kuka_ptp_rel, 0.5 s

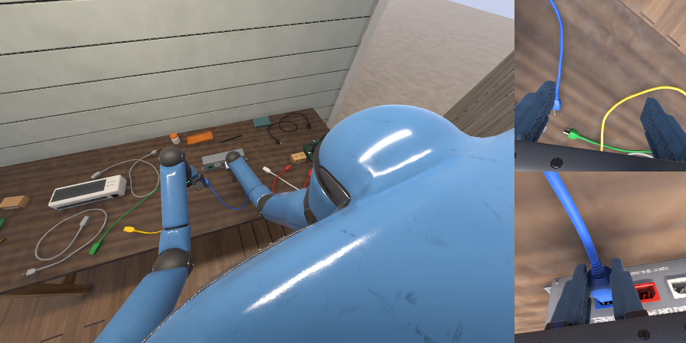R joints 9 19 67 -8 -62 17, 630 -331 45, 39 -18 -90, 42 91 0, 25. L joints -32 32 83 0 -115 32, 528 -64 227, 0 0 -100, 0 100 0, 94. Torso joints 792. Camera 85 -47 887, 43 -37 -83, -65 -76 0

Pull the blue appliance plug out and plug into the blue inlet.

R: PTP_REL {A1 0.41, A2 2.00, A3 -3.34, A4 0.25, A5 1.98, A6 -0.22}
R: GRIP(0.4)
L: PTP_REL {A1 0.03, A2 0.11, A3 -0.27, A4 0.01, A5 0.12, A6 -0.02}
